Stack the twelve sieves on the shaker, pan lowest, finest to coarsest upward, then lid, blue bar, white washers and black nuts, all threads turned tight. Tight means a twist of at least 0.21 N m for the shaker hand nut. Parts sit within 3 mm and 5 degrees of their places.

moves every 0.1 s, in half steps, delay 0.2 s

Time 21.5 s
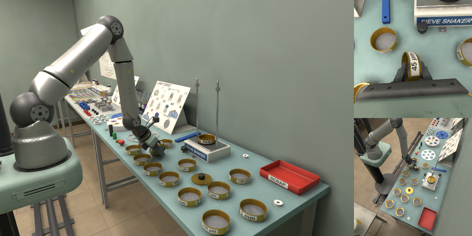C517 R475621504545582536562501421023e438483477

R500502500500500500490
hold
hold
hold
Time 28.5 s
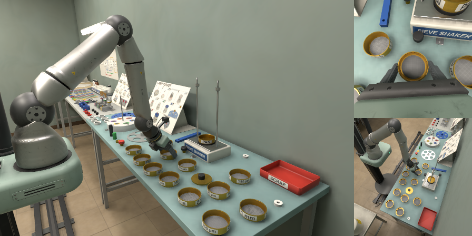C517 R485621503539582542572500431079e448484467

R521436498500502500500
R540426499500506500500
R564430498500512500500
R583442498500516500500
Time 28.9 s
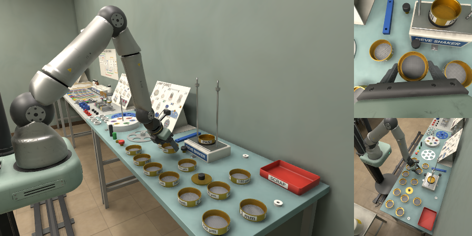C517 R490608503540582541571500429079e443475460

R597458500500518500500
R600468505500518500500
R599476515500514500500
R596482525501510497500
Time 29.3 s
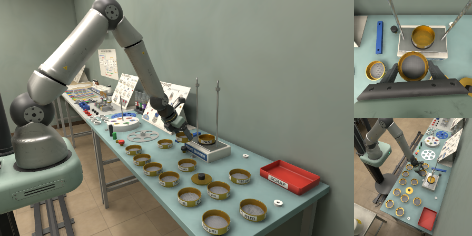C517 R513597504545582534560500420079e444473455

R583490531
R567494532
R544502523500500500500
R523512513
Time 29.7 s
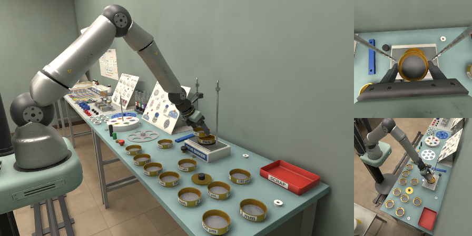C517 R530595510547582533557500418079e451480456

R507518507
R502518503
hold
hold
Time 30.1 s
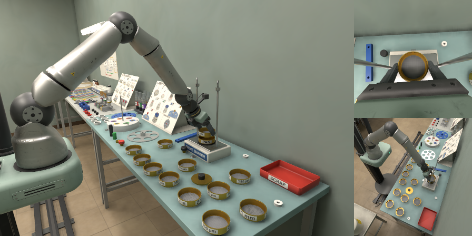C517 R532599511547582533557500418079e454484458

hold
R500500500
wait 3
R498502501
R498506501
R500508500
